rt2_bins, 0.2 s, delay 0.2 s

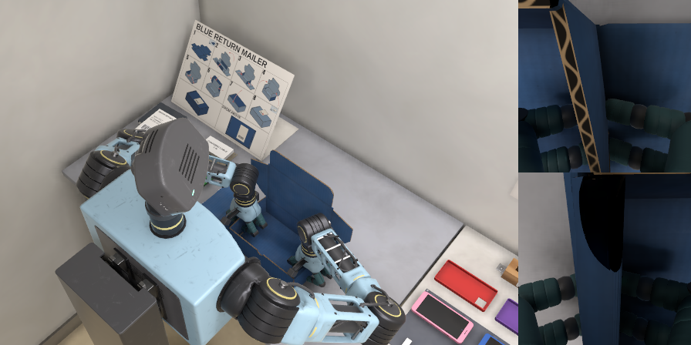R 389 -115 -1, 0 -3 -100, 3 100 -3, 4, tips 19 -9 108, 19 11 107, -19 11 107, -19 -9 107. L 394 128 -4, 1 0 -100, 4 100 0, 0, tips 18 5 106, 19 -7 105, -19 -5 104, -19 7 104. Base. Camera -309 -546 1410, 48 43 -77, 66 -75 0

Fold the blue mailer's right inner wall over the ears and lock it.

0 128 128 128 128 128 128 243 128 126 130 128 131 130 128 131 130 128 125 130 128 128 128 128 128 128 255 128 128 128 128 128 128 128 128 128 128 128 128 128 128 128
